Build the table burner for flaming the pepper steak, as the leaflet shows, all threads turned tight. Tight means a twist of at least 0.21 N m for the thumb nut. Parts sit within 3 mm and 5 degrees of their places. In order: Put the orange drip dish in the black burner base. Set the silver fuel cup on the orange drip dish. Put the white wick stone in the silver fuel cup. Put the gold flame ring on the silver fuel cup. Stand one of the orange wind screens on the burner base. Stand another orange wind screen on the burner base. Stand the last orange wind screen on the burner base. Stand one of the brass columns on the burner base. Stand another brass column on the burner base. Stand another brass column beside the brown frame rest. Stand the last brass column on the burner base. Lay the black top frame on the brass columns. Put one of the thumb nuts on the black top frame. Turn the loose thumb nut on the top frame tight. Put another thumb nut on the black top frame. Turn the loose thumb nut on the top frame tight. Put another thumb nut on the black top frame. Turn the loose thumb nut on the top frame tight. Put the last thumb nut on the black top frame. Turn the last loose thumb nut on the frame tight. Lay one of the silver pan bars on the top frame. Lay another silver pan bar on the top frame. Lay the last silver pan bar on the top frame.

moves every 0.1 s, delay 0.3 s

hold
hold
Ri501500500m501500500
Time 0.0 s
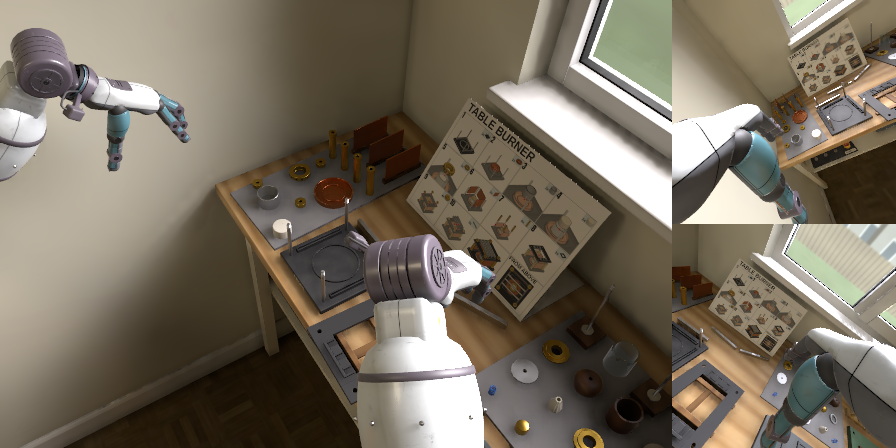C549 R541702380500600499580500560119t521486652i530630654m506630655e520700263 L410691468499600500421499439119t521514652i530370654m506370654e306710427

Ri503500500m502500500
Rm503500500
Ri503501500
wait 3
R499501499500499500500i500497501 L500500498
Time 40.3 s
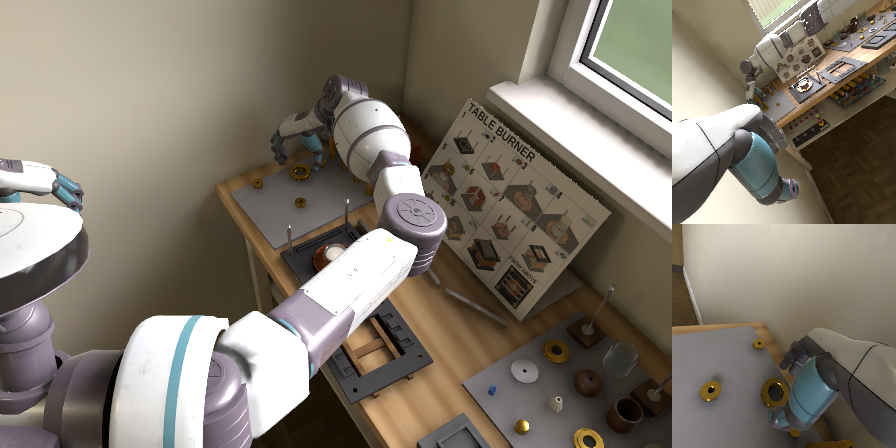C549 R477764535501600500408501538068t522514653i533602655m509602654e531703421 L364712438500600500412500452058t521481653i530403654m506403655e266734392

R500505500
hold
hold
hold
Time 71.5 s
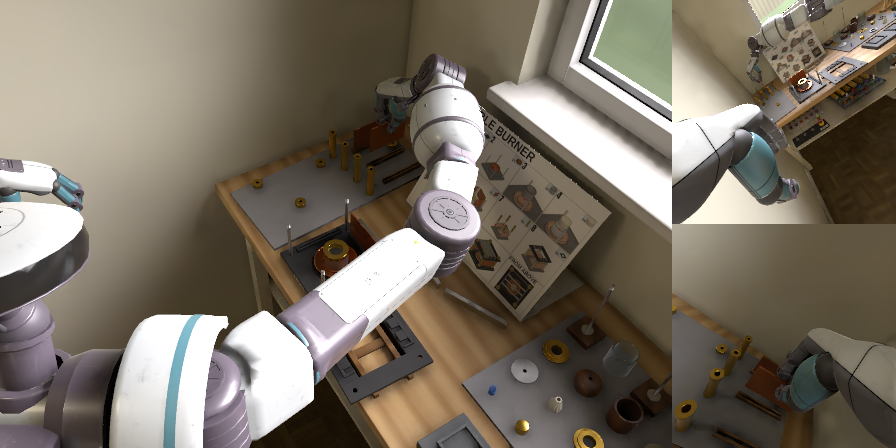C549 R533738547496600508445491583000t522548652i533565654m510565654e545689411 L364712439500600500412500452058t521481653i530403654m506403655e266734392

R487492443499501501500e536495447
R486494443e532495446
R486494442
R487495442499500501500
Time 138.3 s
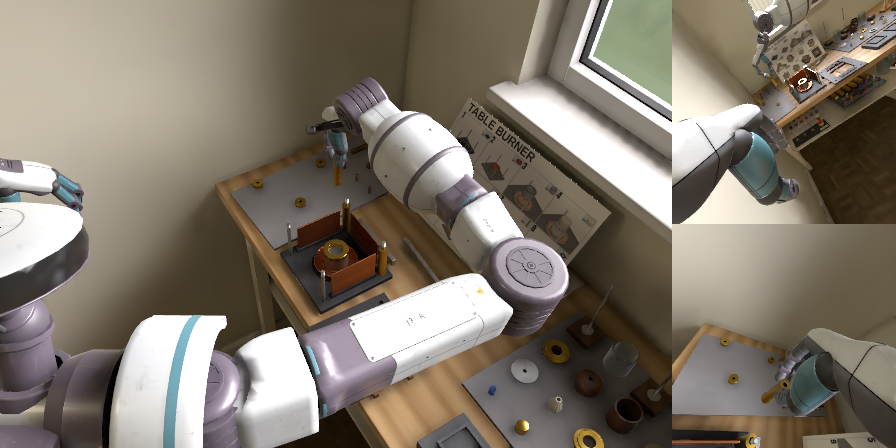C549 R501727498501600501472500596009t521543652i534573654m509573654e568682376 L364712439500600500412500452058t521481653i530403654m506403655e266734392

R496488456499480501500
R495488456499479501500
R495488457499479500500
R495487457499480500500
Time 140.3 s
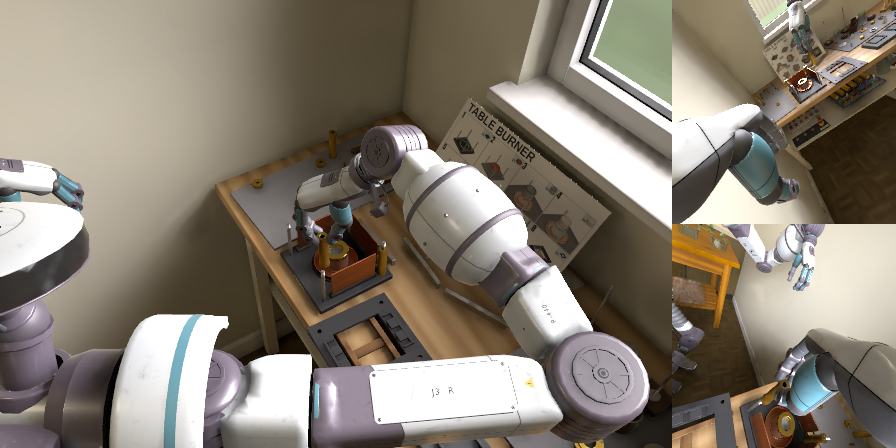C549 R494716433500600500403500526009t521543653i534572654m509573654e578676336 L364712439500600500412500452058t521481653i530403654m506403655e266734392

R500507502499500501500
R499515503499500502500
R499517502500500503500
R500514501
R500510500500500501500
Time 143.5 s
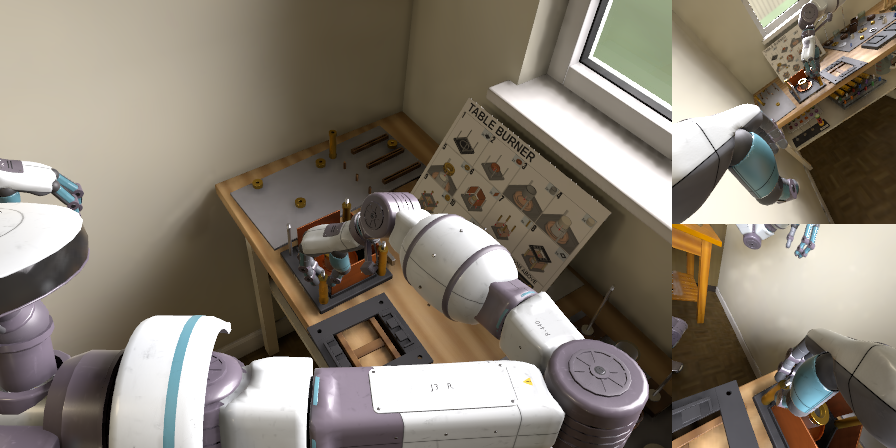C549 R493750434497600500408497539012t521541653i534573654m509573654e578677333 L364712439500600500412500452058t521481653i530403654m506403655e266734392

R500498500t500497500i499503500m500502500
R500489500t500498500
R500477501t501500500i500502500m500501500
R500467508500501500500t501500500m500502500
R501464517499502500500t500498500i501503500m500504500
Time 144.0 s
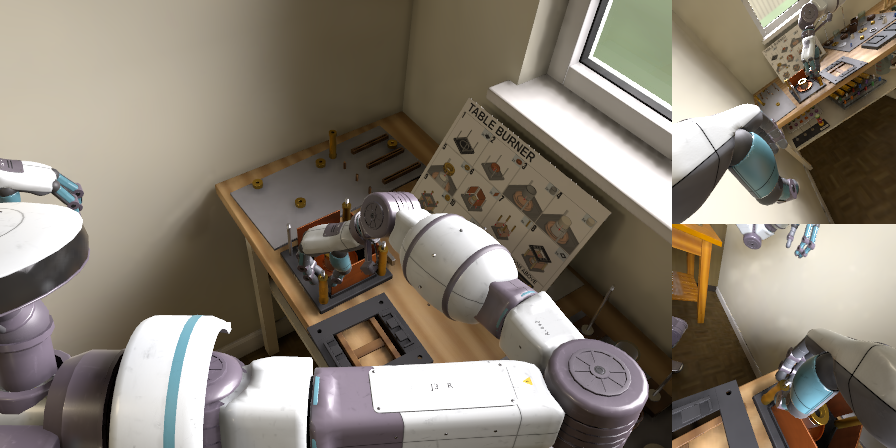C549 R493749434497600500408497539018t521538653i533576654m509576654e578677333 L364712439500600500412500452058t521481653i530403654m506403655e266734392

R502476534499504500500t500494500i501506500m500507500
R502492549500506500500t500493501i500507501m500507501
R503503558500507500500i500505501
R503504559500507499500i500502500
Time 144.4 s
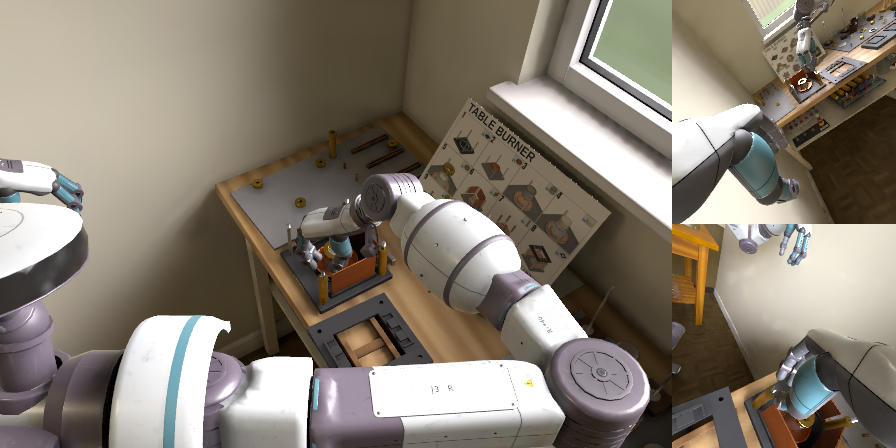C549 R494737438497600500409498540022t521537653i534579654m509579654e578678337 L364712438500600500412500452058t521481653i530403654m506403655e266734392

R503502558500507499500t500499500e491513545
R502502557501508499500
R502502557501508499500
R503503557501507499500
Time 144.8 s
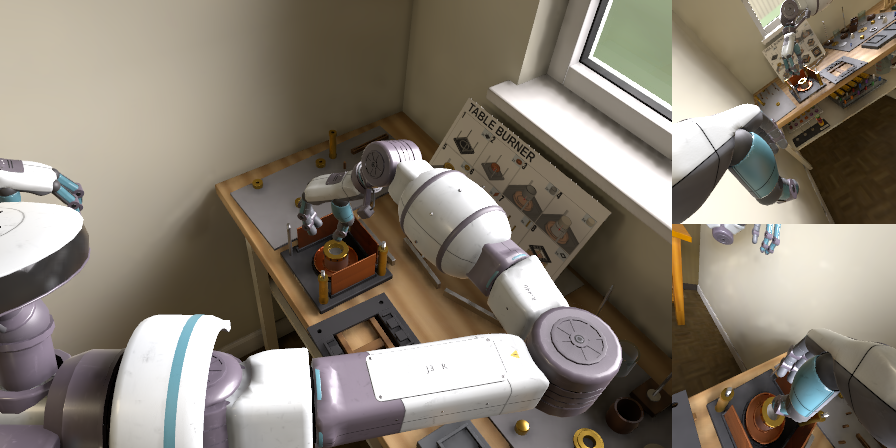C549 R495737460497600499413498549034t521531654i534585655m509585655e575685356 L364712439500600500412500452058t521481653i530403654m506403655e266734392

R503503558501507499500
R503503558501507499500e482507542
R503503557501507499500e480505543
R503502557501507499500e479503541
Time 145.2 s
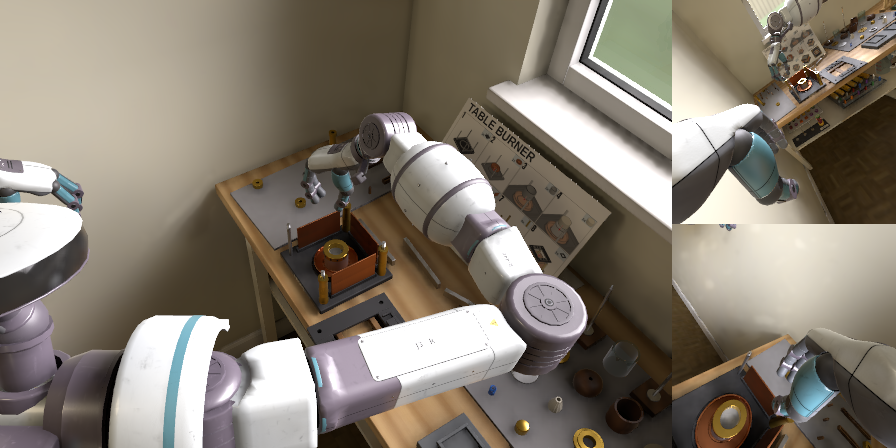C549 R496737483498600499418499557034t521531653i534585655m509585655e569689373 L364712439500600500412500452058t521481653i530403654m506403655e266734392

R503504557501507499500
R503503558501507499500
R503503558501508499500
R503503558501508498500
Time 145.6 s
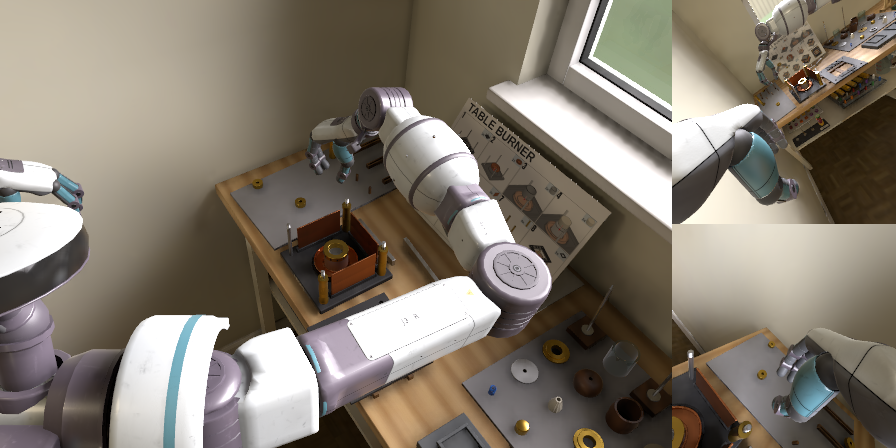C549 R497738506498600499424499565034t521531653i534585655m509585655e560691391 L364712439500600500412500452058t521481653i530403654m506403655e266734392

R503504558501507498500e466499542
R503503558501507499500e463496542
R503503557501507499500e460495541
R503503553501507498500
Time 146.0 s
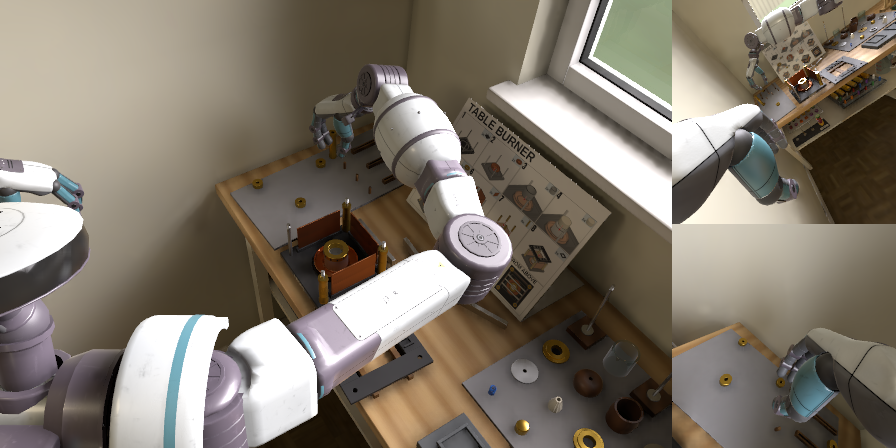C549 R499739529499600499431500572034t521531653i534585655m509585655e547693408 L364712439500600500412500452058t521481653i530403654m506403655e267734392

R502508540502505498500
R502512525502503498500
R502510510
R502504503501501499500
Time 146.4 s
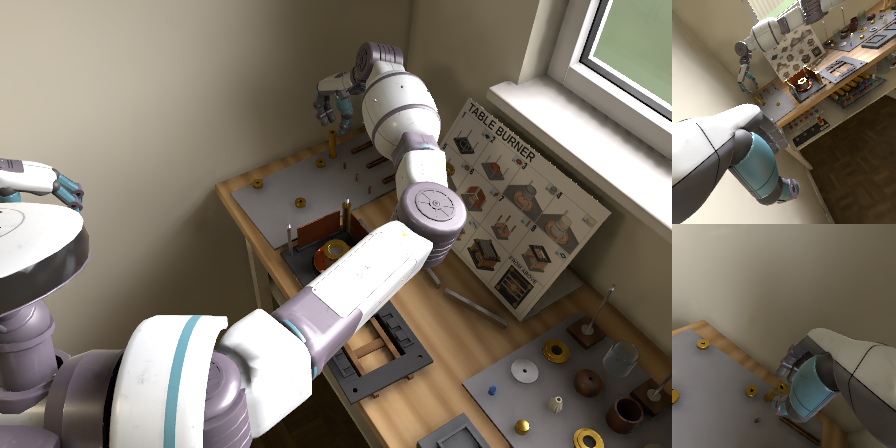C549 R500740550499600498437501578034t521531653i534585655m509585655e531692423 L364712439500600500412500452058t521481653i530403654m506403655e267734393

hold
hold
hold
hold
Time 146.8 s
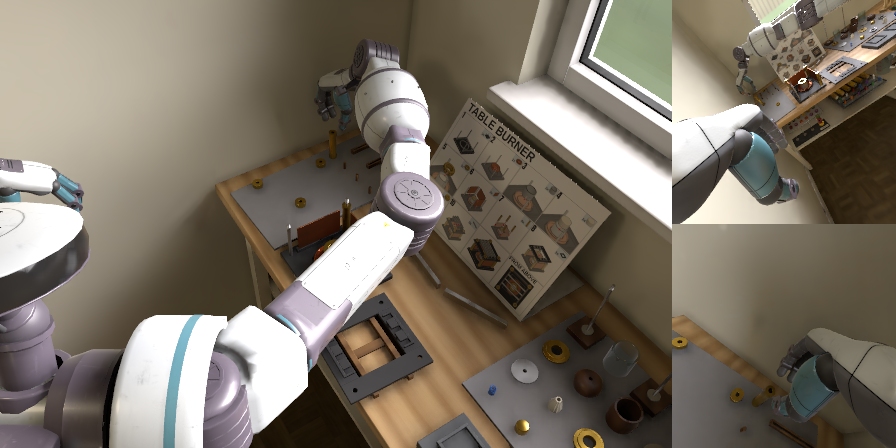C549 R500743555500600499439500579034t521531653i534585655m509585655e529692425 L364712439500600500412500452058t521481653i530403654m506403655e267734392

hold
R497509495
R494518490
R495525491
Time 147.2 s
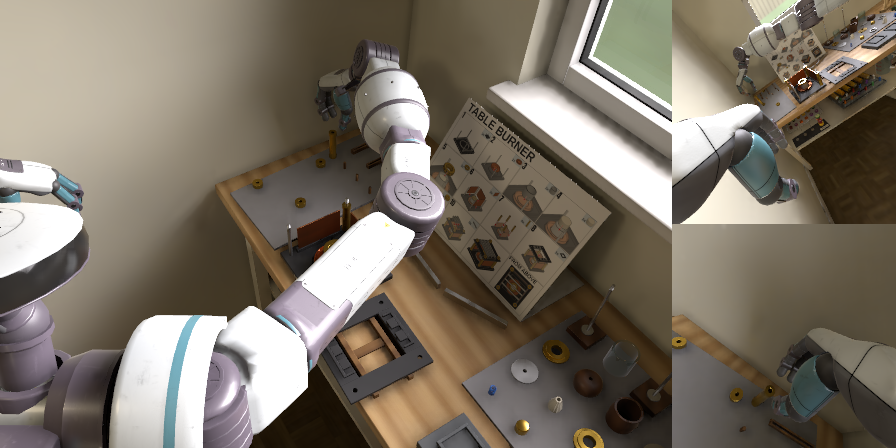C549 R500743555500600500439500579034t521531653i534585655m509585655e529692425 L364712439500600500412500452058t521481653i530403654m506403655e266735392

R499522496
R500515500
hold
hold
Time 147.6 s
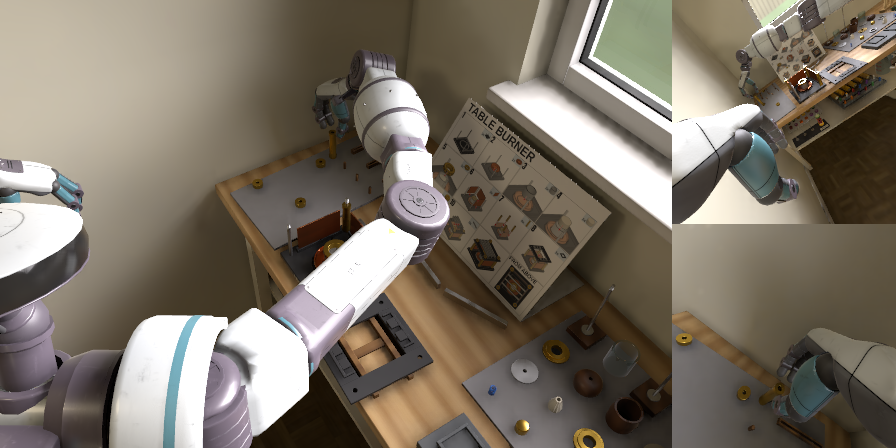C549 R499750552500600500439500579034t521531653i534585655m509585655e531697423 L364712438500600500412500452058t521481653i530403654m506403655e266735392

Rt500502500i500498500m500498500
Rt500506500i500495500m500494500
Rt500509500i500491500m500491500
Rt500511500i500490500m500490500
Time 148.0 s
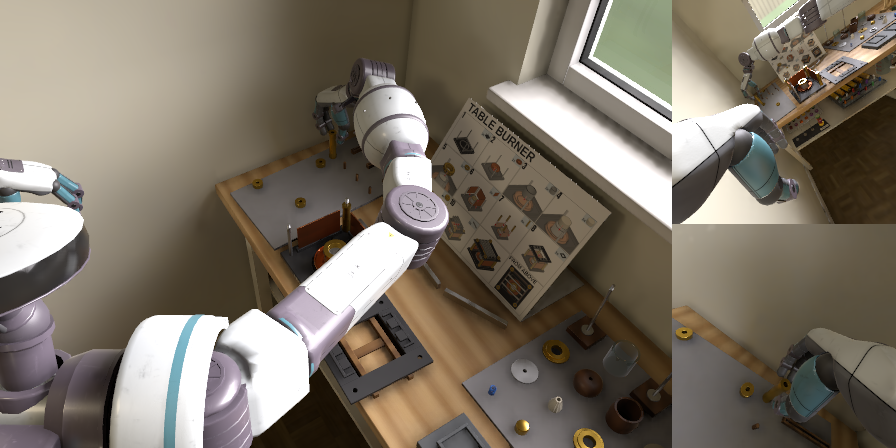C549 R498753552500600500439500579034t521531653i534585655m509585655e531698423 L364712439500600500412500452058t521481653i530403654m506403655e266734392

Rt500504500i500495500m500494500
Rt500504500i500496500m500496500
Rt500504498i499497499m500498498
Rt501514496i499493498m500494497
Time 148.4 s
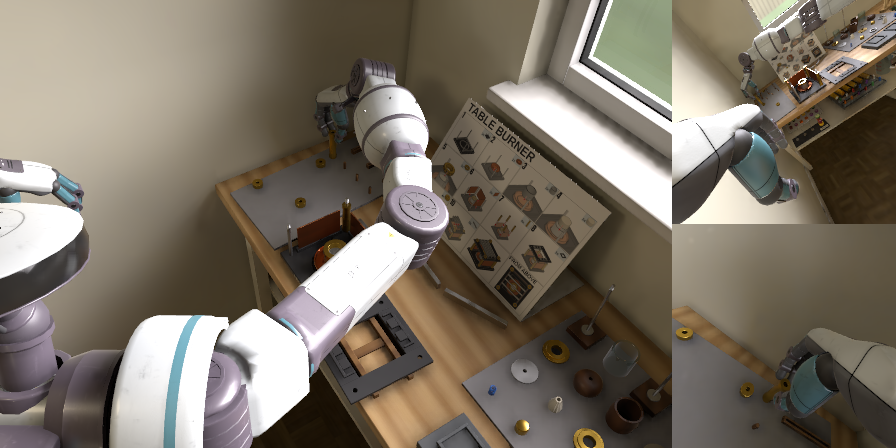C549 R499753552500600500439500579014t521540654i534575655m509575655e531698423 L364712439500600500412500452058t521481653i530403654m506403655e266735392

hold
Rt501513496i499494498m500493498
hold
Rt500510497
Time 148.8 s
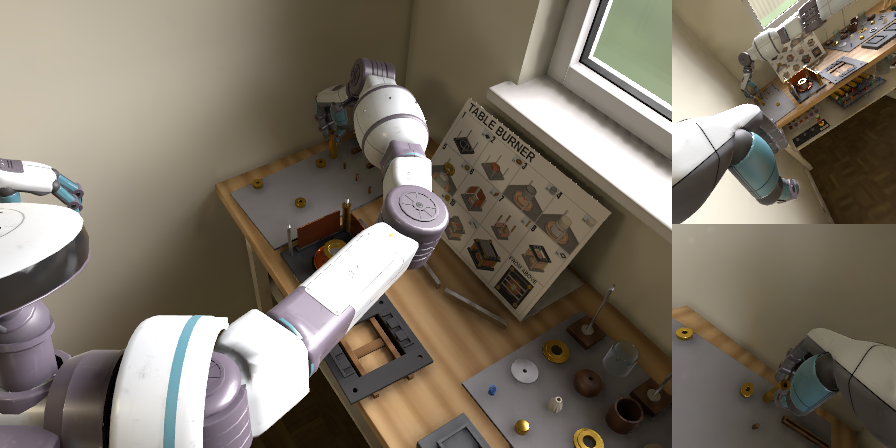C549 R499753552500600500439500579010t522543653i534573655m509574654e531698423 L364712439500600500412500452058t521481653i530403654m506403655e266735392

Rt500509497m499494497
Rm499495498
Rt499508498i499496499
hold
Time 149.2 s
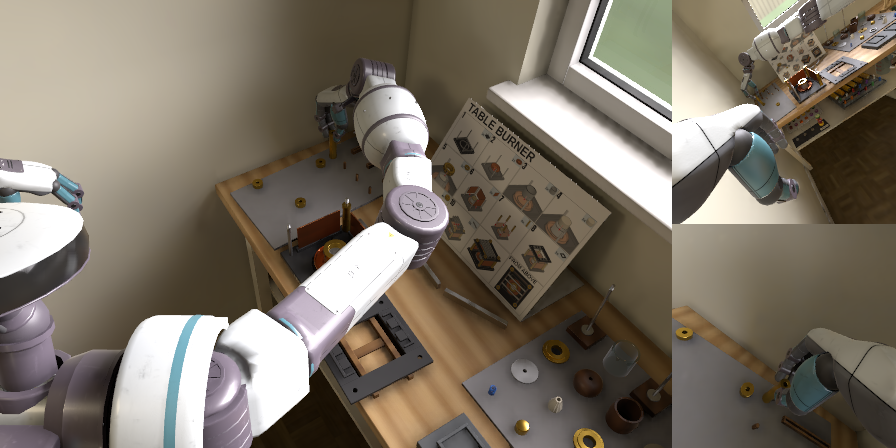C549 R499753552500600500439500579009t522543653i534573654m509573654e531698423 L364712439500600500412500452058t521481653i530403654m506403655e266735392

R500493500
R500482500m500496498e502489500
R499469496t499508498e507484497
R496460488500498500500t499507498e513482492
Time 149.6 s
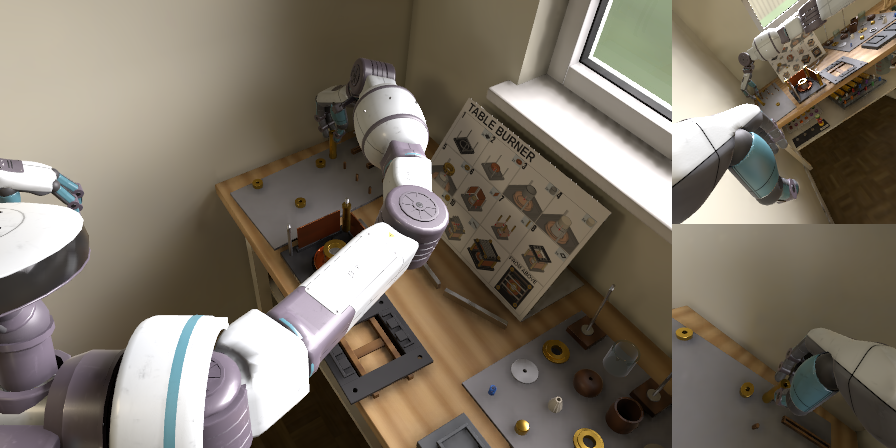C549 R499753552500600500439500579010t522543653i534573655m508573654e531697423 L364712439500600500412500452058t521481653i530403654m506403655e266735392

R493462475500496500500t499508497e522486483
R490470460500494500500e531490474
R487478450500494500500t499509497i499495498e535494468
R486481446499493501500t500510497m500495498e533496467
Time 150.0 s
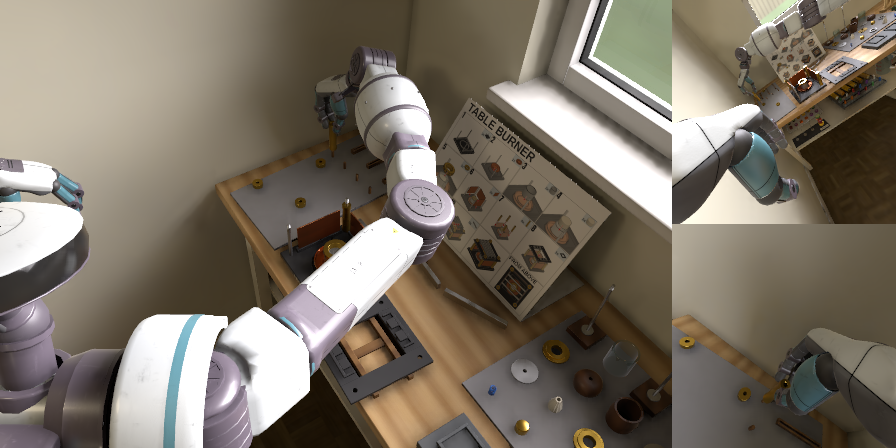C549 R498741549500600500438500578010t522543653i534573655m508573654e536691419 L364712439500600500412500452058t521481653i530403654m506403655e266735392

R486481447499493501500t500512497i499494498m500494498e530494467
R486481447499492501500t500513496i499494498m500493497
R485481447499492501500t500514496i499493498
R485482447499492501500t500513496
